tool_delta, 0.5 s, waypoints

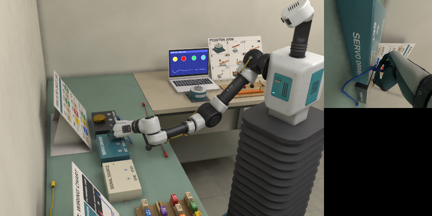R -193 909 1471, -44 49 75, -88 -6 -48, 2, tips 18 35 106, 18 61 107, 6 43 69, -10 40 61, -21 40 56. Base. Camera 977, 2 46 89, 100 -4 0

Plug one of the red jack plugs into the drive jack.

R501501501500500500511t500493500i499506500m500501505r500500505l500500503 B500500500
